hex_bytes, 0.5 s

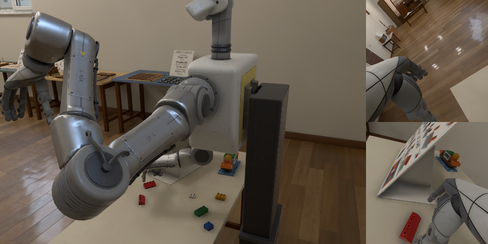R -181 849 1464, -12 97 21, 88 1 47, 59, tips 10 -1 134, 16 103 135, 7 47 80, -11 44 71. L -380 250 738, 0 100 0, 92 0 -40, 104, tips 9 10 133, 25 -112 135, 6 -113 135, -11 -113 131. Base. Camera 917, -1 34 94, 100 2 0

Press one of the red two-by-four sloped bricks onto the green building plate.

82876E8DF7CC8178CB6DD8008008008008008008008008008008008008018057FE800800800000800800800800800800800800800800800800800800800
